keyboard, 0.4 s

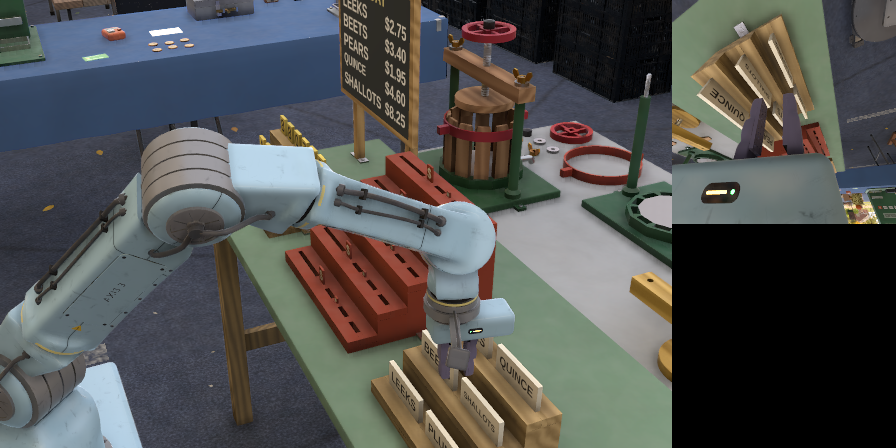R 127 686 856, 0 100 0, -98 0 -18, 20. Base. Camera 893, -1 48 88, 100 3 0

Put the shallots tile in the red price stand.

> d41 f51 w40 q10
